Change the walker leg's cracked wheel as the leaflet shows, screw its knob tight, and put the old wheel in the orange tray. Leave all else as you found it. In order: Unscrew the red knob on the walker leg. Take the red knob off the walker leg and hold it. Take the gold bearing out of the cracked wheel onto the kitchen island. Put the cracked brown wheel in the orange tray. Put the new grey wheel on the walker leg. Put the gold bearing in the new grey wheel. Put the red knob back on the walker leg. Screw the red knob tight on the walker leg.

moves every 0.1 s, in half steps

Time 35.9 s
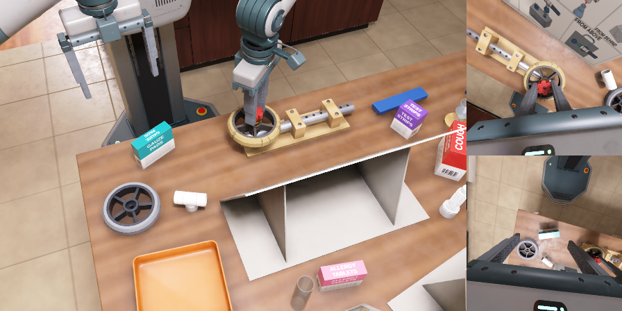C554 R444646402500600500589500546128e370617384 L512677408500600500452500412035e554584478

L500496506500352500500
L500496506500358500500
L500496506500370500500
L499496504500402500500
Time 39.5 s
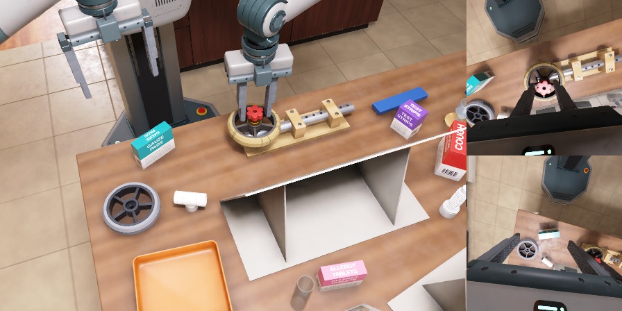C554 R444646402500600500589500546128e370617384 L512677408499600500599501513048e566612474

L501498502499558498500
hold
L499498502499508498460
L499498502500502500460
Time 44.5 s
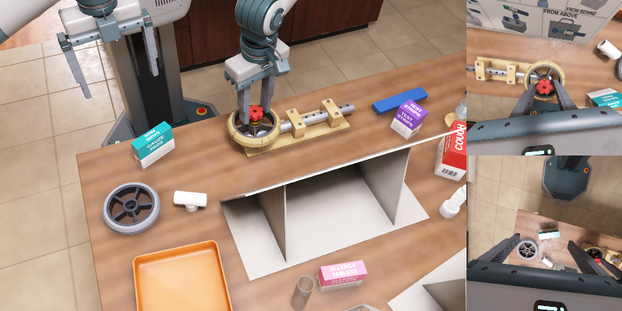C554 R443646402500600500589500546128e370617384 L512677408501600500414500450048e558589477

L501498502500648500500
L499498504500648500500
L501498502500648500500e517540493
L499500502500648500500
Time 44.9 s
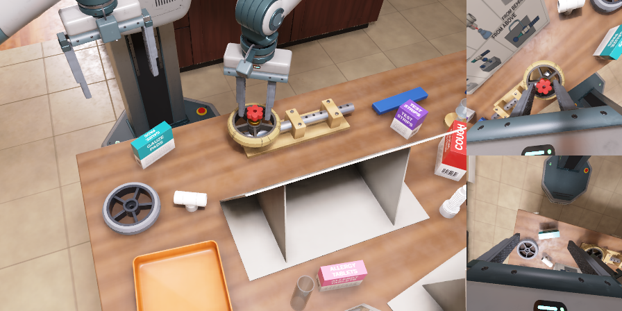C554 R444646402500600500589500546128e370617384 L512676408500600500402500519048e561596477

L501500502500648500500
L499500502501648502500
L501498502500648500500e510536491
L501498502500648500500
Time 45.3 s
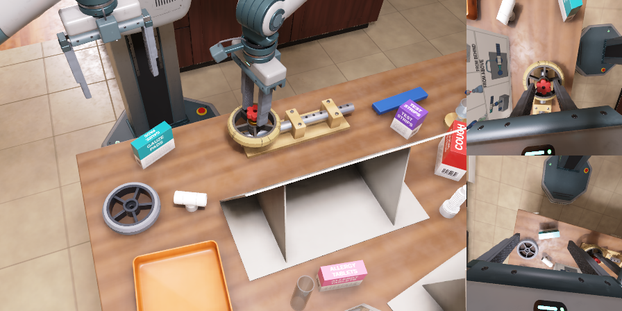C554 R444646402500600500589500546128e370617384 L512677408500600500456500590048e564602476

L501498502500648500500
L499498502500648500500e506532492
L499500502500648500500
L499498502500648500500
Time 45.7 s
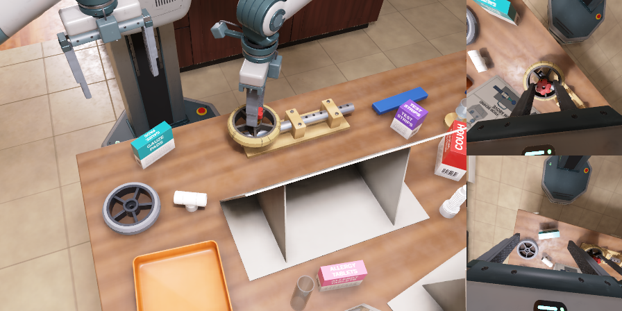C554 R444646402500600500589500546128e370617384 L512677408500600500536500593048e565607475

L499498504500648500500
L501498504500648500500e504528493
L501498502500648500500
L501500502500642500500
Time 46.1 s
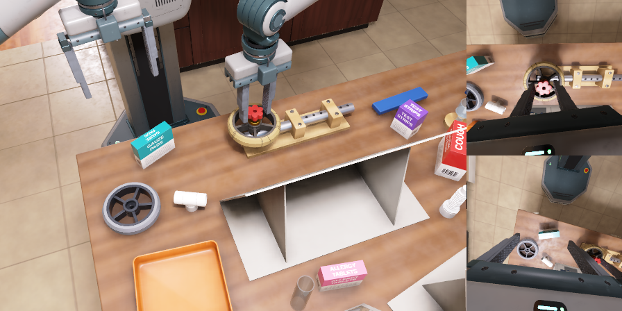C554 R444646402500600500589500546128e370617384 L512676408499600500593501537048e566611474

L499500502500604500500
hold
L501498502
L501498502499508498460
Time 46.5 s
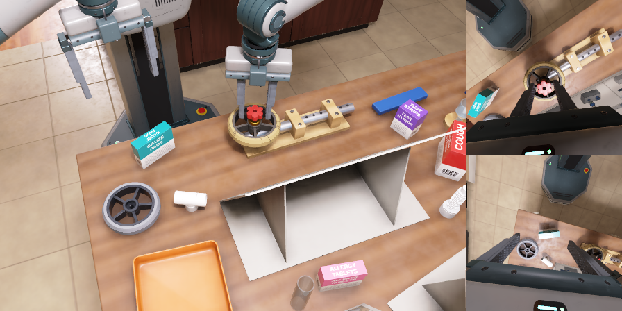C554 R444646402500600500589500546128e370617384 L512677408499600501600501493048e566614474

L501498502499502498460
L499498502500500500460
hold
L501498502500500500464
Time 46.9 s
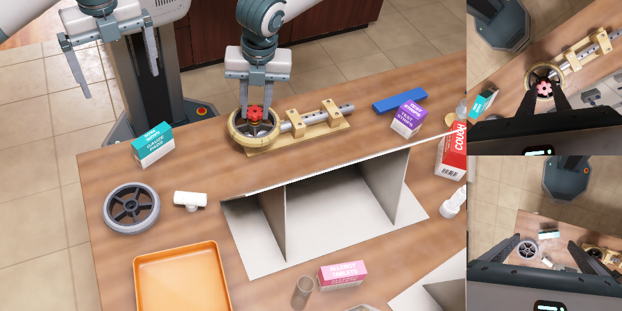C554 R444646402500600500589500546128e370617384 L512677408500600500600500492035e566614474

hold
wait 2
L501498502500454500500e498492501
L501498502500408500500
L501498502500372500500
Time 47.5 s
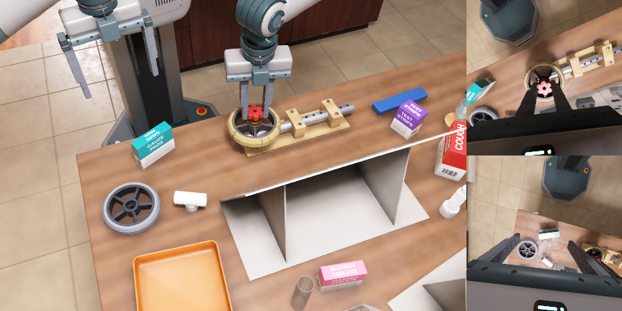C554 R443646402500600500589500546128e370617384 L512677408500600500598500520035e566612474

L501498502500358500500e495476504
L501498502500352500500
L501498502500350500500
L501498504500350500500e493472504
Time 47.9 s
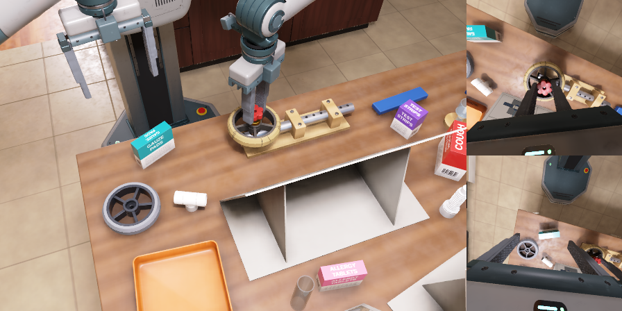C554 R443646402500600500589500546128e370617384 L512677408500600500553500585035e565608475

L503498503500350500500
L503498503499352498500
L503498503499352498500
L504498505499350498500e489468503
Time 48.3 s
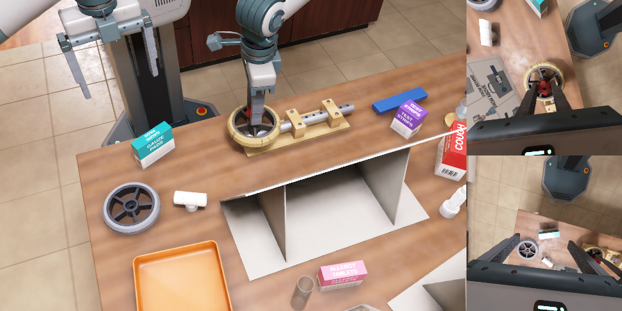C554 R443646402500600500589500546128e370617384 L512677408500600500475500597035e564604475

L504498505500350500500
L504498505500350500500
L502498508500350500500e484464503
L502498508500350500500e480460504
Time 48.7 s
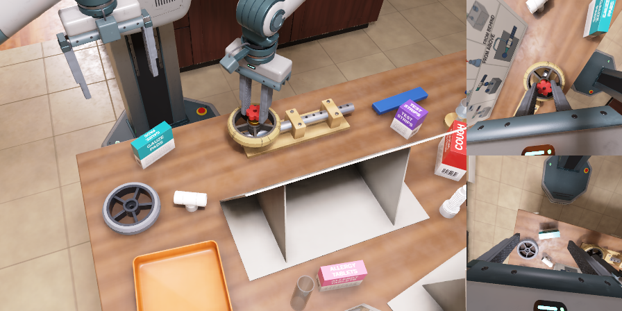C554 R443646402500600500589500546128e370617384 L512677408499600500417500556035e562598476

L502498508502350499500
L502498508502350499500
L500498508502350499500
L500496508502352499500
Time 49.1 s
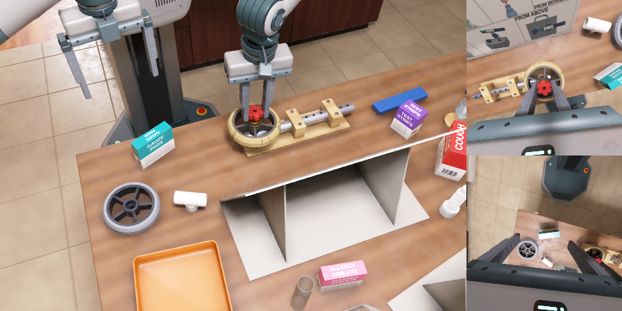C554 R443646402500600500589500546128e370617384 L512677408500600499406500467035e559592477

L500496508502352499500e471458500
L498496509502352499500e468456499
L498498509502350499500e465454500
L498496507502350499500e464456498
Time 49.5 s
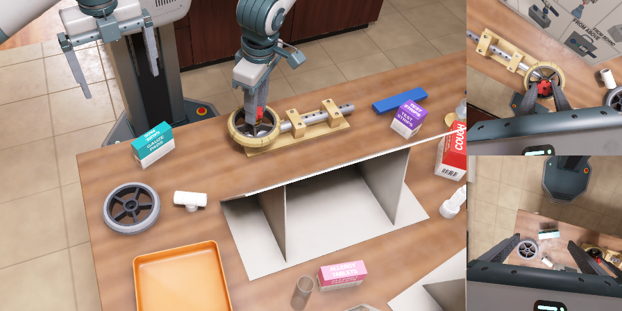C554 R444646402500600500589500546128e370617384 L512676408500600500460500408035e555585478

L498496507502352501500
L498496507501358502500
L498496507500370500500
L497496505500400500500
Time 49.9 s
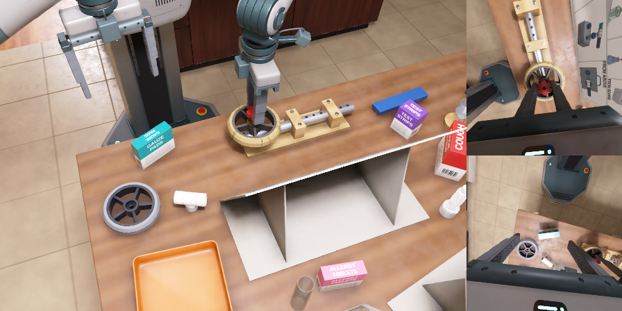C554 R444646402500600500589500546128e370617384 L512676408500600500534500406035e549578479

L497496505500434500514
L497496505500466500513
hold
hold
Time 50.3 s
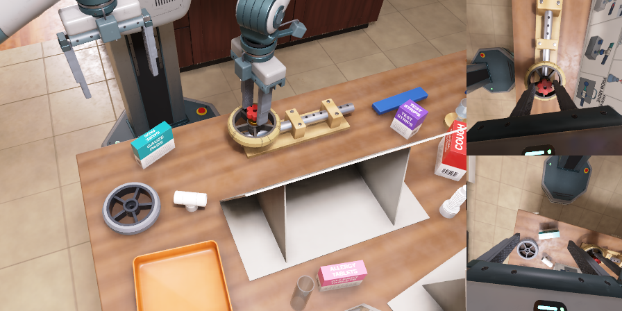C554 R443646402500600500589500546128e370617384 L512676408500600500553500415048e546575479

L501500502500506500500
L501500502500544500500
L501500502500588500500
L501500502501622502500e536544493
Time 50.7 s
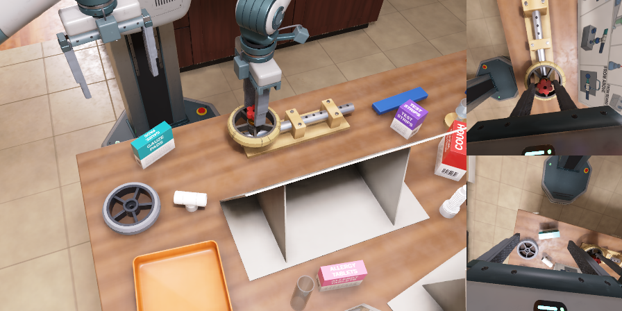C554 R443646402500600500589500546128e370617384 L512676408500600500536500407048e548577479

L501500504500638500500
L501498502500644500500
L499498502500646500500
L501498502500646500500
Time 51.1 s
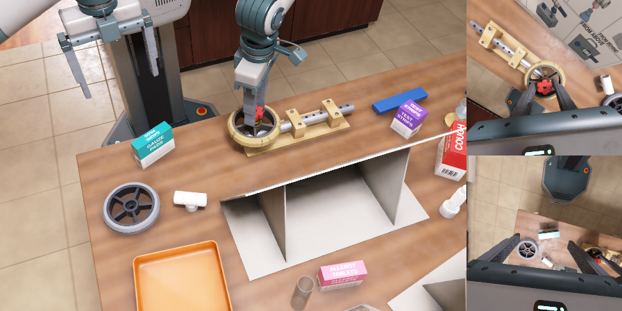C554 R444646402500600500589500546128e370617384 L512676408500600500460500408048e554584478

L501498502500646500500
L501498502500646500500e525546494
L501498502500648500500
L501498502500648500500
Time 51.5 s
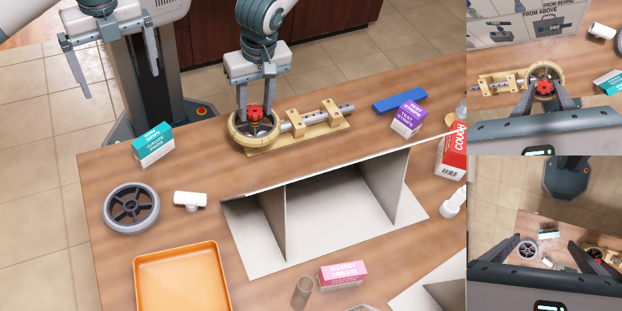C554 R444646402500600500589500546128e370617384 L512676408501600500403501476048e559591477

L501500504500646500500e518542490
L501500502500646500500
L499500502501646502500
L499498502501646502500
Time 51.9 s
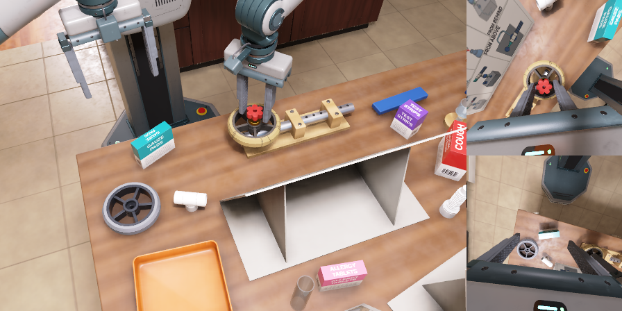C554 R444646402500600500589500546128e370617384 L512676408500600500416500554048e562597476

L499498502500646500500e513536494
L501498502500646500500
L501498504500646500500
L499500502500646500500e508534491
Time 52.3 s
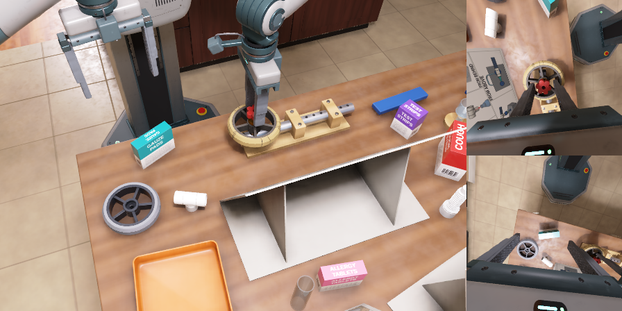C554 R443646402500600500589500546128e370617384 L512676408500600500481500598048e564603476

L501498502500646500500
L499500502500648500500
L501498502500648500500
L499498502500646500500e504528493
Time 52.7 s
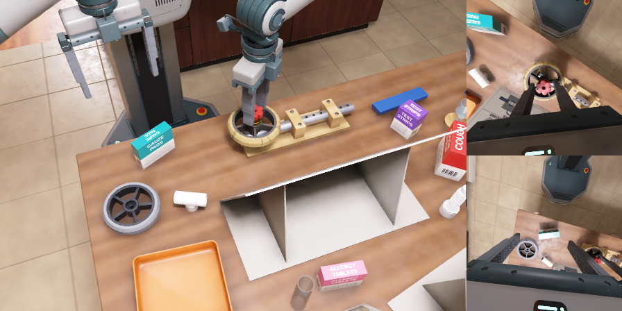C554 R444646402500600500589500546128e370617384 L512676408500600500559500581048e565608475

L501498502500646500500
L499498502500646500500
L499500502500640500500
L501498502500602500500
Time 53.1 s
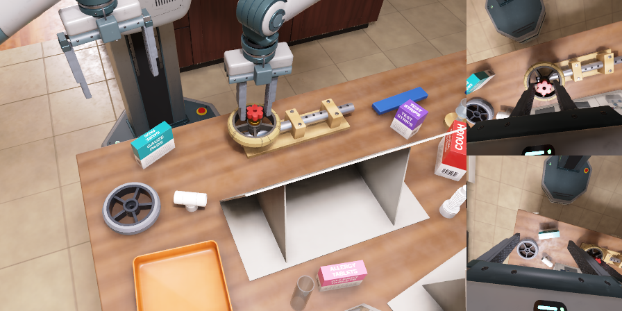C554 R444646402500600500589500546128e370617384 L512676408499600500599501516048e566612474

hold
hold
L499498502500508500460
L499498502500502500460
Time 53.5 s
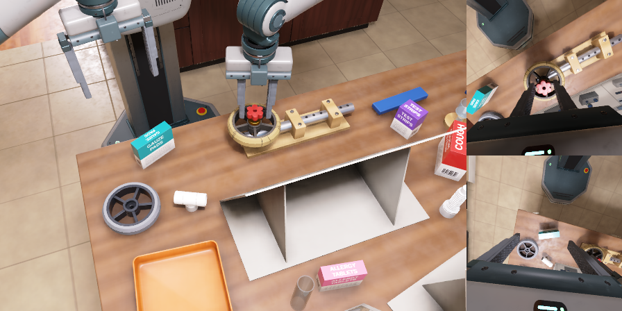C554 R444646402500600500589500546128e370617384 L512676408500600500600500499048e566614474

L499498502500500500460
hold
hold
L501498502500500500460
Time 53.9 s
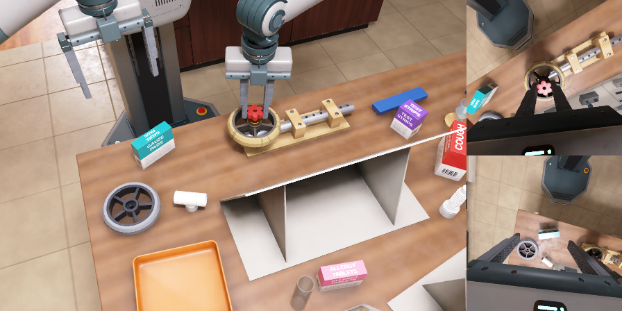C554 R443646402500600500589500546128e370617384 L512676408500600501600500499035e566614474

L501498502500500500490
L501498502500500500490
L501498502500500500490
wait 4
L501498502500456500500e496486501
L501498502499410498500
L501498502499374498500
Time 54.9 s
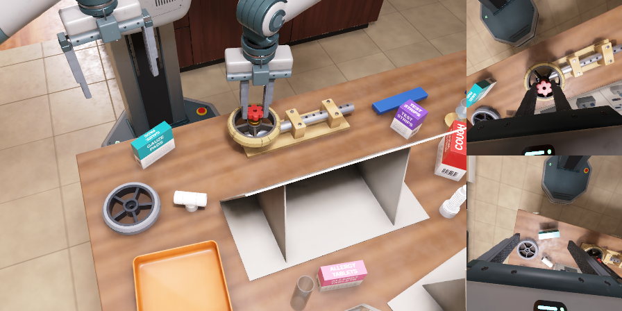C554 R444646402500600500589500546128e370617384 L512676408499600501600500510035e566612474

L501498502500360500500
L501498504500354500500
L501498504499352498500e493472504
L501498504499352498500
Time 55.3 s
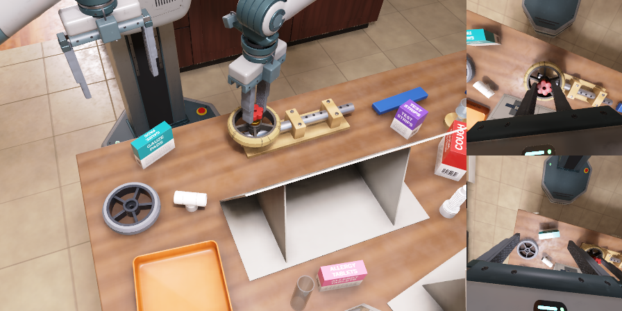C554 R443646402500600500589500546128e370617384 L512676408499600500557500582035e565609475

L503498503500352500500
L503498503500354500500e490470503
L504498505502354499500
L504498505502352499500
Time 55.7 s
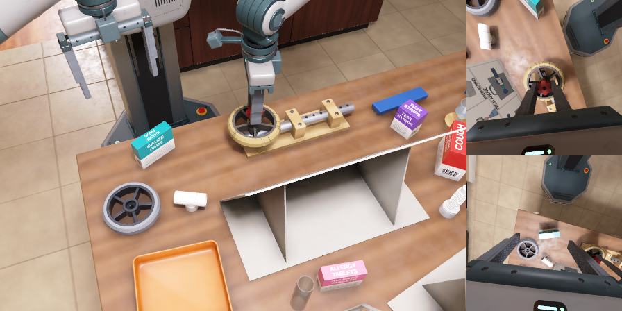C554 R443646402500600500589500546128e370617384 L512676408499600499480500598035e564604476

L502498506502352499500
L502498506502352499500e484466503
L502498508502352499500
L502498508502352499500
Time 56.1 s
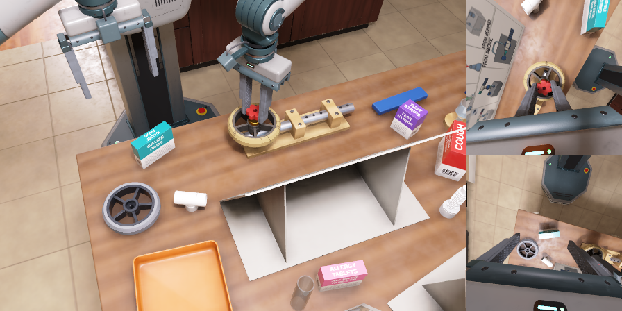C554 R443646402500600500589500546128e370617384 L512676408500600499415500553035e562598476

L502498508502352499500
L502498508502354499500e480462502
L500498508502354499500
L500498508500352500500
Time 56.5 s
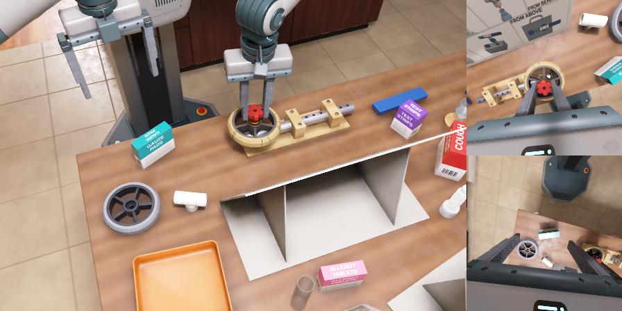C554 R444646402500600500589500546128e370617384 L512676408500600499403500475035e559592477

L500496508500352500500
L500494508501352502500e471458502
L498492509501360502500
L498492507501398502500
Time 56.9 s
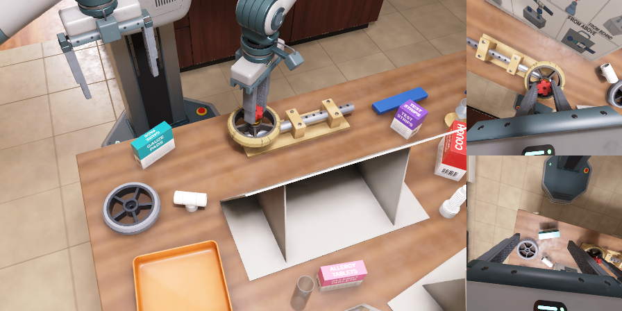C554 R444646402500600500589500546128e370617384 L512676408501600500444500417035e555585478

hold
L499496504502476499500
hold
hold
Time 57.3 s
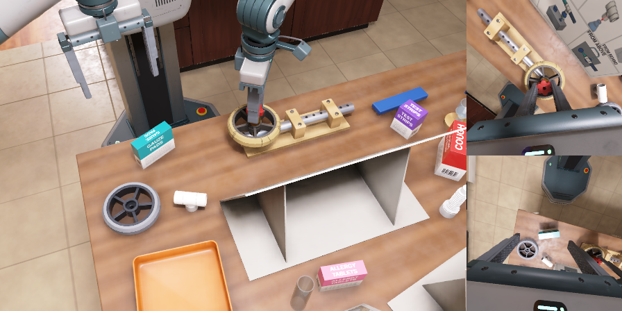C554 R444646402500600500589500546128e370617384 L512675408500600500475500403035e553582479

hold
hold
L499484504
L499470504
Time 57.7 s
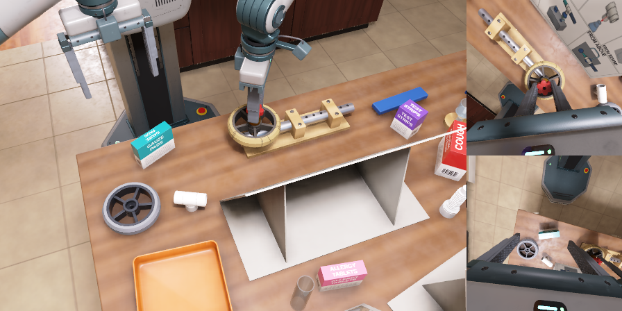C554 R444646402500600500589500546128e370617384 L512675408500600500476500403035e553582479

L497456505
L499454504
L499466502
L501480502
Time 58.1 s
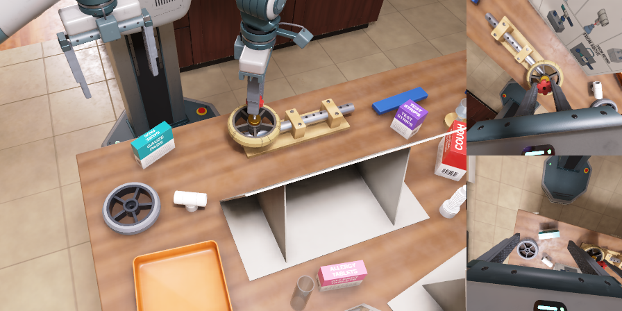C554 R443646402500600500589500546128e370617384 L512668408500600500476500403035e553580480

hold
hold
hold
R529506506500500500460e517486501 L521492515
R559514509500500500460e535460506 L545488526
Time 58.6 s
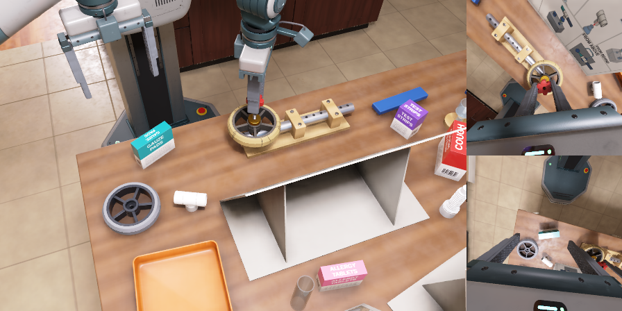C554 R444646402500600500589500546128e371616384 L512668408500600500475500403035e553579481

R594524514500500500460e557442510 L578484543
R617528515500500500460e572426516 L600484556
R628532516e593434518 L613482564
R632534515e609460515 L618484565
